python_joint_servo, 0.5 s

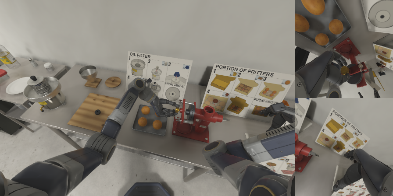R joints 22 36 39 116 -1 -114 -37, 358 -477 1071, 0 0 -100, 91 -42 0, 96, tips 15 -12 123, 21 106 124, 4 106 125, -13 107 122, -28 104 102. L joints -13 43 -12 54 61 -91 106, 487 -148 988, -24 -97 0, 14 -4 99, 28, tips 15 -25 124, 24 -68 125, 6 -69 125, -10 -40 66, -21 -39 59. Torso joints 670. Base. Head 0 50. Camera 111 -1 1526, 64 0 -77, 0 -100 0
right.servo_j([0.388, 0.636, 0.679, 2.019, -0.017, -1.996, -0.648])
right.gripper.move(0.096)
right.move_thumb(0.015, -0.012, 0.123)
right.move_index(0.021, 0.106, 0.124)
right.move_middle(0.004, 0.106, 0.125)
right.move_ring(-0.013, 0.107, 0.122)
right.move_little(-0.028, 0.104, 0.102)
left.servo_j([-0.232, 0.742, -0.207, 0.937, 1.072, -1.593, 1.856])
left.gripper.move(0.028)
left.move_thumb(0.015, -0.025, 0.124)
left.move_index(0.024, -0.068, 0.125)
left.move_middle(0.006, -0.069, 0.125)
left.move_ring(-0.010, -0.040, 0.066)
left.move_little(-0.021, -0.039, 0.059)
torso.move(0.670)
base.move(0.000, 0.000, 0.000)
head.move(0.002, 0.871)

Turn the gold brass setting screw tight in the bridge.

right.servo_j([0.389, 0.636, 0.680, 2.022, -0.016, -1.999, -0.648])
left.servo_j([-0.264, 0.888, -0.181, 0.673, 1.127, -1.735, 2.005])
left.gripper.move(0.006)
left.move_thumb(0.017, -0.051, 0.116)
left.move_index(0.022, -0.053, 0.122)
left.move_middle(0.006, -0.056, 0.120)
left.move_ring(-0.010, -0.040, 0.063)
left.move_little(-0.021, -0.039, 0.057)
